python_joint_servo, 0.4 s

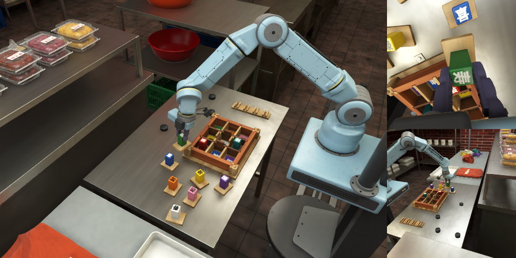R joints -14 50 24 89 -34 48 -43, 571 297 140, 3 10 -99, 97 -25 0, 25. Torso joints 503. Camera 142 1046 938, 35 -67 -66, -88 -48 3
arm.servo_j([-0.248, 0.872, 0.414, 1.549, -0.591, 0.839, -0.750])
arm.gripper.move(0.025)
torso.move(0.503)

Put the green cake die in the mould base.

arm.servo_j([-0.027, 0.767, 0.465, 1.802, -0.590, 0.713, -0.913])
arm.gripper.move(0.015)
